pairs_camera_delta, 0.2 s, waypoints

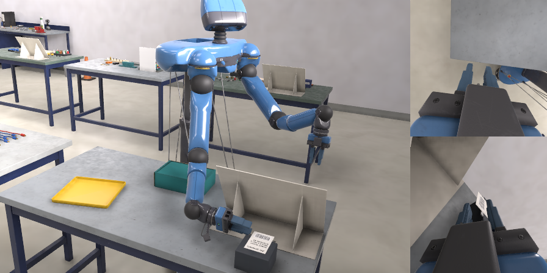R 159 339 1459, 91 24 -34, -7 -71 -70, 34. L 502 114 1798, -13 98 16, -89 -19 42, 27. Base. Camera 894, 4 -94 -34

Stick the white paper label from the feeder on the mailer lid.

R: position x=+0 y=+1 z=+0 rotation rx=+0.0 ry=+0.0 rz=+0.2 | L: position x=+0 y=+0 z=+0 | base forward=+0 left=+0 turn_left=+0.0
